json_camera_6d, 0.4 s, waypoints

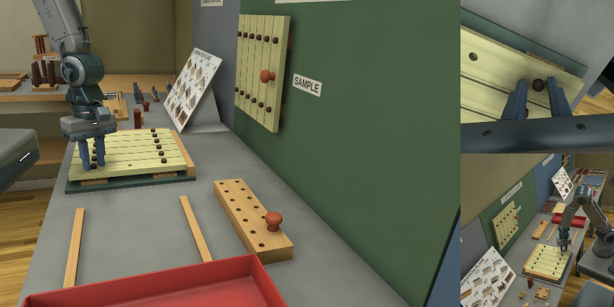R -332 23 804, -5 92 38, -66 26 -70, 25. Base. Camera 1212, 5 -92 -38
{"arm": {"position": [-0.332, 0.023, 0.804], "rotation": [0.748, 0.286, -0.599, -0.662, 0.255, -0.705], "gripper": 0.025}, "base": [0.000, 0.000, 0.000]}

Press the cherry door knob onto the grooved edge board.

{"arm": {"position": [-0.293, 0.014, 0.780], "rotation": [0.748, 0.287, -0.599, -0.662, 0.256, -0.704], "gripper": 0.048}, "base": [0.000, 0.000, 0.000]}
